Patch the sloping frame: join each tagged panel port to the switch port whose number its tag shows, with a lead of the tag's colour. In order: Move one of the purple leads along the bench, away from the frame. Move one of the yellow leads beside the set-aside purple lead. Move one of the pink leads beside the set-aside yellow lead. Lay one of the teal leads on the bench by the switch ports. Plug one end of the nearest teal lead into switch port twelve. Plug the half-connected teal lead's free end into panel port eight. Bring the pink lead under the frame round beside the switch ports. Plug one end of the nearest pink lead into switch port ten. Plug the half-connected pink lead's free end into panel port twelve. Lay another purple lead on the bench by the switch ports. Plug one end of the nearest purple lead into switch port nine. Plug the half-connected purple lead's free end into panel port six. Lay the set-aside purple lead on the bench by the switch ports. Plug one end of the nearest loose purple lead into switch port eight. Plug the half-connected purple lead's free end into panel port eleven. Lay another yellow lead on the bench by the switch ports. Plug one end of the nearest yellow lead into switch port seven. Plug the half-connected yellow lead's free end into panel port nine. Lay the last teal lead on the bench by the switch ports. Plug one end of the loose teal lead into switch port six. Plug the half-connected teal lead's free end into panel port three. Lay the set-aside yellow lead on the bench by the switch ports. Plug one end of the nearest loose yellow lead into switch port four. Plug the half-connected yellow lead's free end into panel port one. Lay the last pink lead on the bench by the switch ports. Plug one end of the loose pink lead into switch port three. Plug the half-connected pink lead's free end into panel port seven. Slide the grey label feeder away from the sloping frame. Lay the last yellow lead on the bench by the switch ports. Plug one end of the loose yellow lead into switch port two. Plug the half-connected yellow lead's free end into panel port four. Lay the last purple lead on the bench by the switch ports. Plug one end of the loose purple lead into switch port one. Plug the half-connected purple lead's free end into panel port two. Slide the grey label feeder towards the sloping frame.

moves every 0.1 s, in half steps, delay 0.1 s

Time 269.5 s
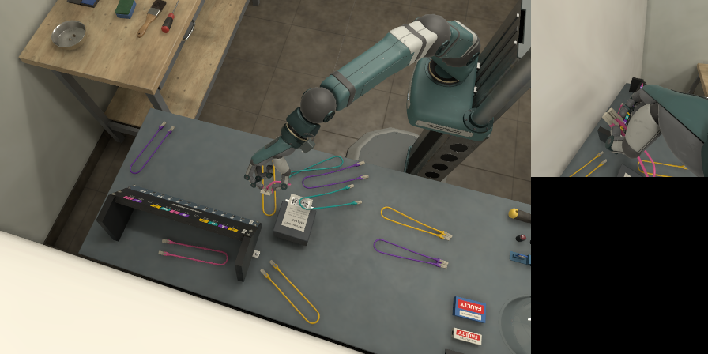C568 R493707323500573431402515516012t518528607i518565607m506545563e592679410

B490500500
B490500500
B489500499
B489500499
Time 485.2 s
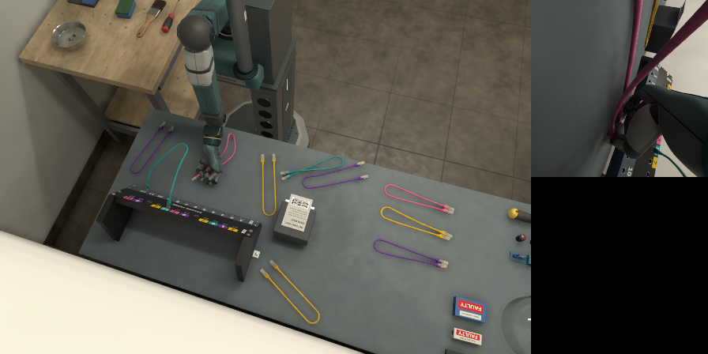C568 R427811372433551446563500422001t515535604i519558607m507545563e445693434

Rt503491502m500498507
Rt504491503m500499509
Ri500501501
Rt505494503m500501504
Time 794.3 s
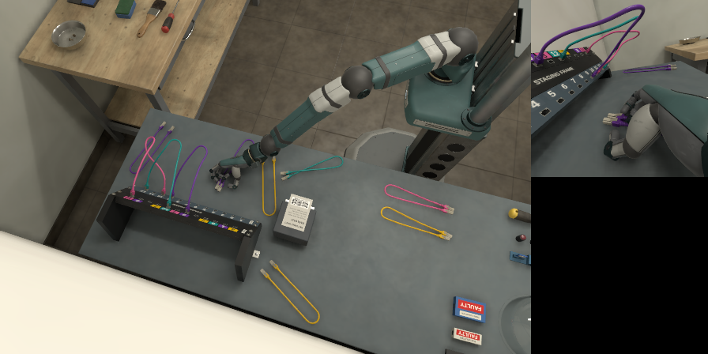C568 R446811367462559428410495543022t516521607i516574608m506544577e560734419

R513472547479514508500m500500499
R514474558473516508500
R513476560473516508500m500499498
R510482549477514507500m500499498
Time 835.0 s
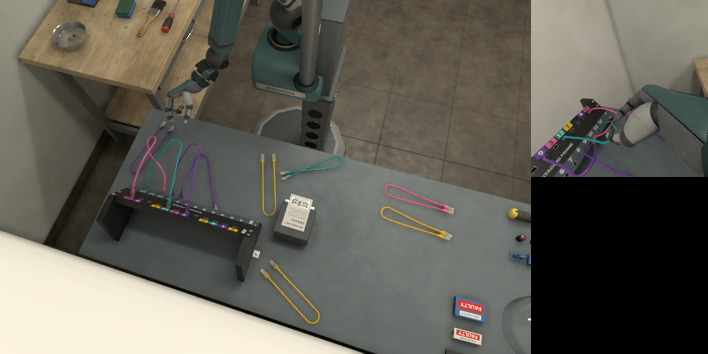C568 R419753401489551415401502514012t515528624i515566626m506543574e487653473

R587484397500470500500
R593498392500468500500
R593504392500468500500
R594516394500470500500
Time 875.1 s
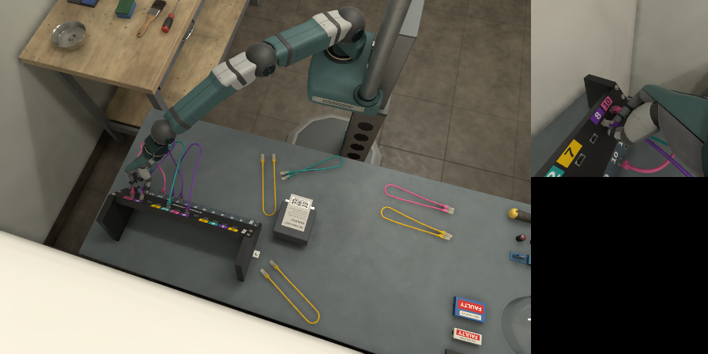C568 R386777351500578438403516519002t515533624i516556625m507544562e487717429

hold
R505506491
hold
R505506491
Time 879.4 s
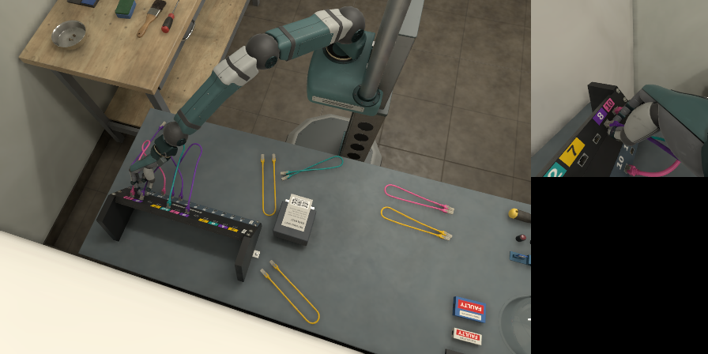C568 R387778350489569429402504519002t515534624i516557625m507544562e489709430

hold
hold
R501500497m500501500
Rt501511497i502490496m500500502
Rt500504499i500498499m500499504
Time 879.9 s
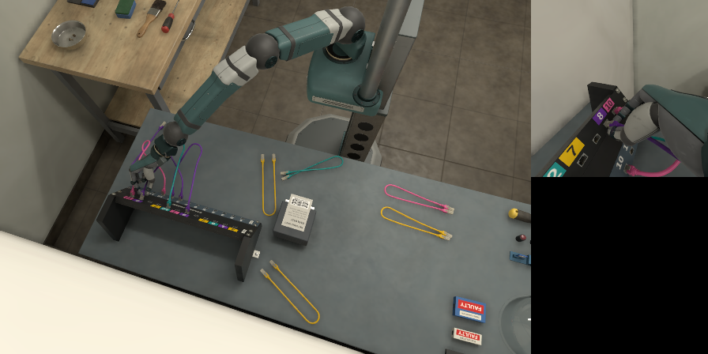C568 R387778350489570429402504519002t515534624i516557625m507544562e489709430

Rt500498500i499505500m500500507
R503500501496502500500t500496501i499506501m499499510
R504500505490504502500t500496501i499506501m499500509
R503498507488506503500i499506501m499500507
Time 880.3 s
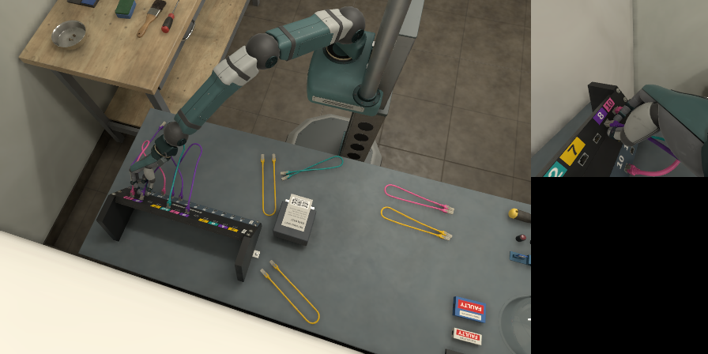C568 R387778350489569428402504519005t515532624i516560625m507543569e489708430

R502500510486506504500t500499500m500501505
R503500512486506502500i499504500m500501504
R503500512486506502500m500501503
R502498510487506501500m500501502
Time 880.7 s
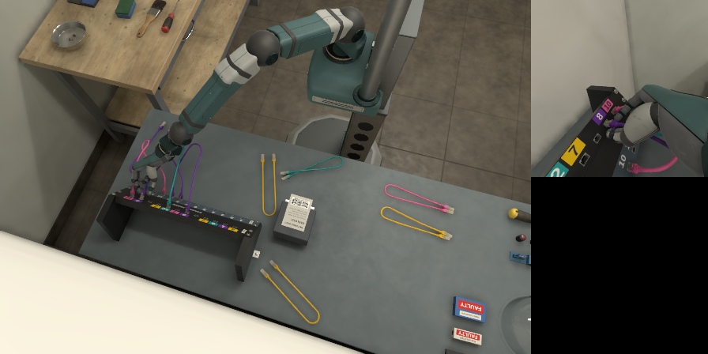C568 R388777351484563424403503522009t515530625i515564626m506543575e490706430

R502498508492504502500
Ri500501500m500500499
R502500504m500500498
hold
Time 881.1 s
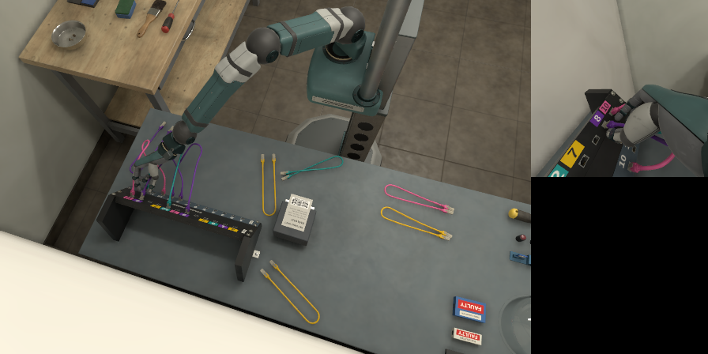C568 R388777352481557420403503525010t515530624i515565626m506544578e490704431

Rt500505500i500496500m500500498
Ri500495500
Ri500495500
Rt500504500i500495500
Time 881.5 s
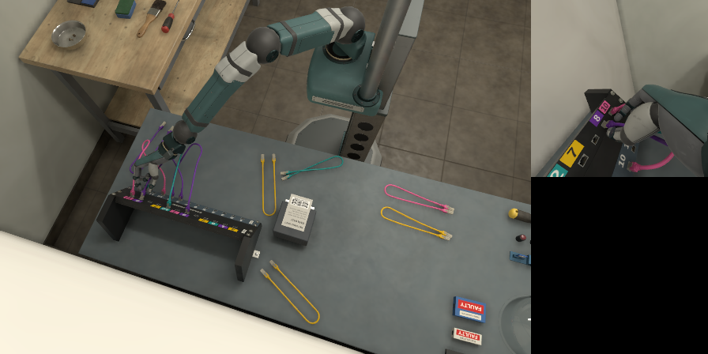C568 R388777353481557420403503525005t515533624i515562626m506544575e490704431

Rt500504500i501495500
Rt500504500i501495500
Rt500502499i500497499
Rt501507498i501492498m500500498
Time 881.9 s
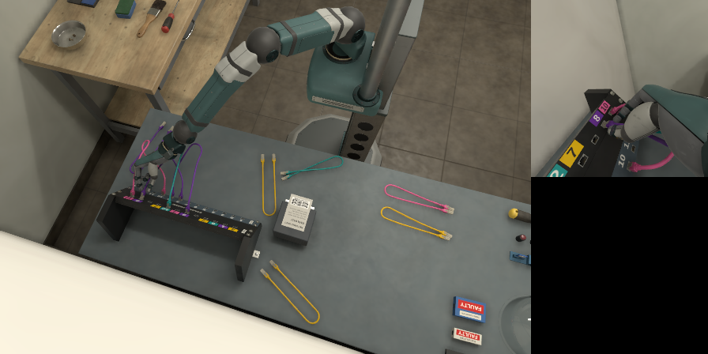C568 R388777353481557420403503526001t515535625i516559626m506544575e490704431

Rt501512496i502488496m500500497
Rt501513496i502487496
Rm500500497
Rm500500497
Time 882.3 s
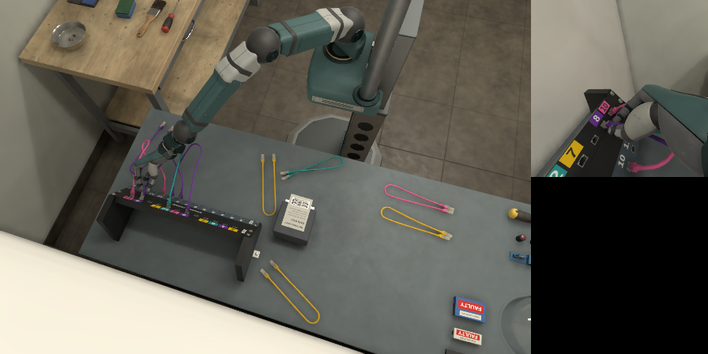C568 R388777353481557420403503526000t515536624i516557626m506544573e490704431

R501498497m500500497
R500496496m500500497
R498494492t501509497i501492497m500500497
R498494492t501506498i501495498m500500497
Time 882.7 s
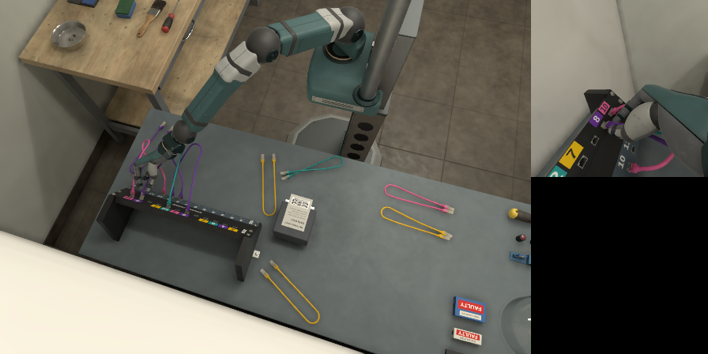C568 R388777353481557420403503526000t515536624i516556626m506544569e490704431

R500498491i501494498m500500497
R500500491t501507498i501493498
R498502492
R498504492500500500500
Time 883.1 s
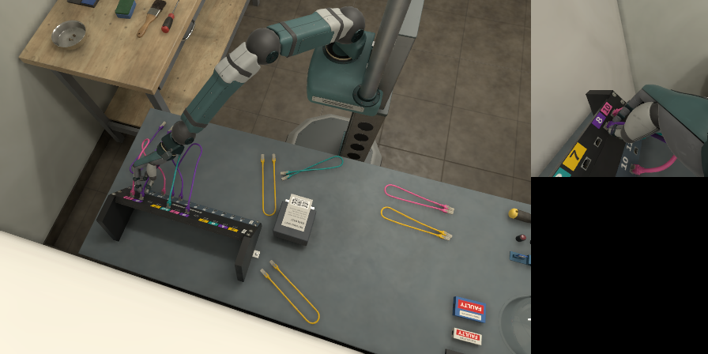C568 R388776351481557420403503525000t515536624i516557626m506544566e490705430

R498504492
R498502492t501508498i501491497
R499502494t501509498i502490497m500500499
R499502494i502489496m500500498
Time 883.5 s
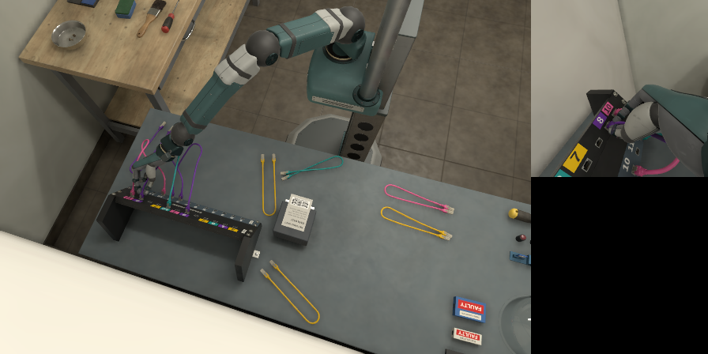C568 R387777350481557420403504525000t514537624i516557626m506544565e490707430

Rt502510497i502488496
Rt501508498i501491497
Rt501507498m500500501
R501500497m500500502
R503498501
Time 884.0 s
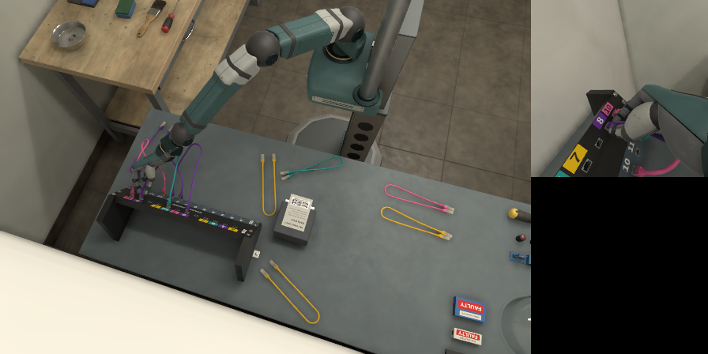C568 R387777350481557420403504525000t514537624i516557626m506545564e490707430

R503498501
R503498501
Rm500500501
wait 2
Rt501505498i501493498m500500502
Rt501499499i500500499m500499504
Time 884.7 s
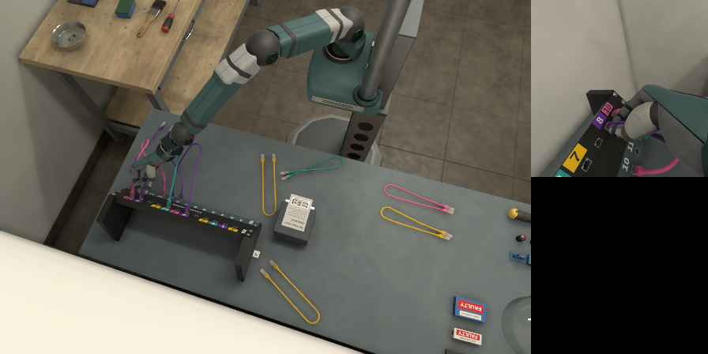C568 R387776351481557420403503525000t514538624i516557626m506544566e490706430

Rt501492500i499507500
Rt501489500i499510499
R500498500i500510500m500500503
Ri500507500m500500504
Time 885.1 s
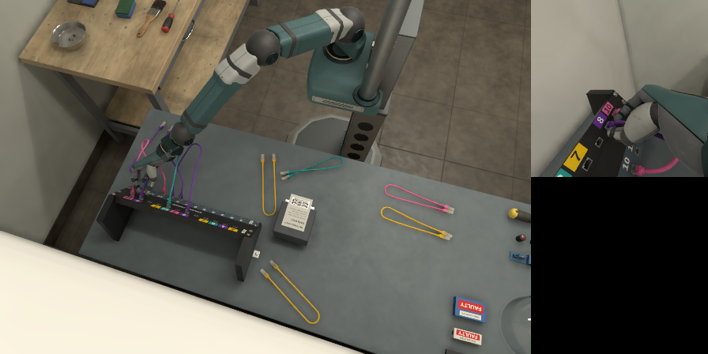C568 R387776351481557420403503525006t515532624i515561625m506544569e490706430

Ri499506500m500500504
Ri499506500m500500505
R498492501i499507501m500500505
R501478502
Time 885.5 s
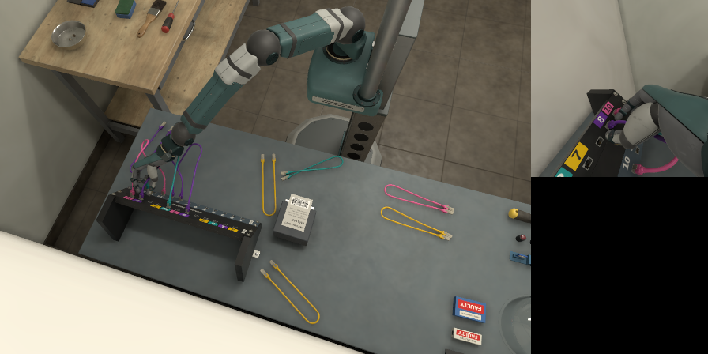C568 R388776350481557420403503525012t515527624i515564624m506543574e490706430

R504462505i499507501
R511450506m499500501
R514450507500500500500i500499500
R514460507i500496500m500500499
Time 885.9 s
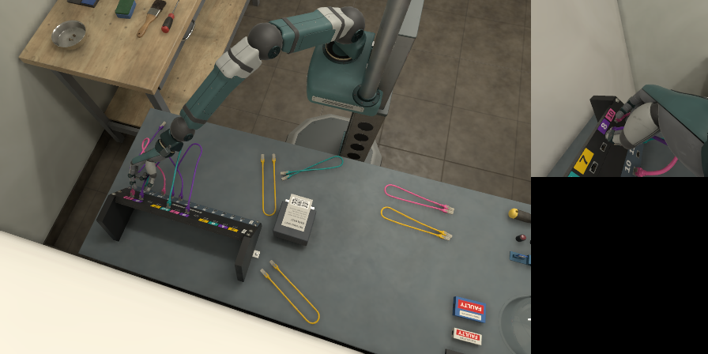C568 R389768351481557420403503525016t515526624i515571625m506543577e492701431

R511474504m500500498
hold
Rm500500498
Ri500499500
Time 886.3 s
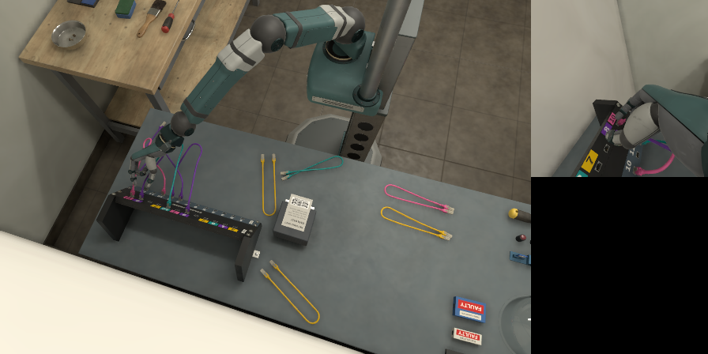C568 R391764352482557420403504525014t515526624i515567625m506543575e494695432

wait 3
Rt500496501i500506501
Rt499485502i499518502
Rt500472501i500530500
Rt501470499i501529498
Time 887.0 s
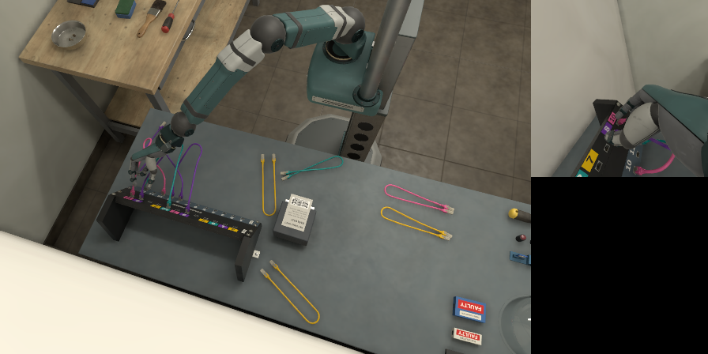C568 R391764352482557420403504525021t515522625i515573627m506543575e494695432

Rt501474497i501522496
hold
hold
hold
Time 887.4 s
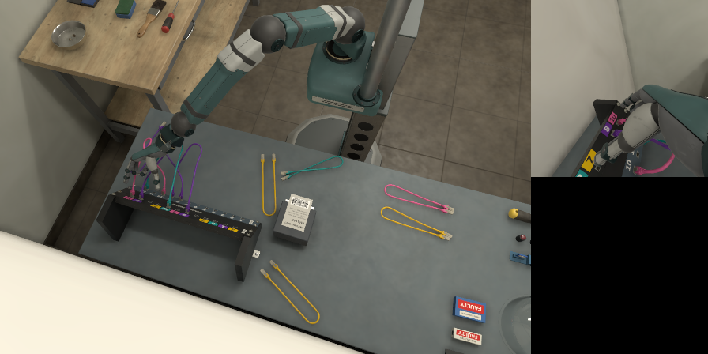C568 R391764352482557420403504525066t515492624i515602625m506543575e494695432

Ri500501500
R501496502
R501488506
R503478512
R503470516500502500500
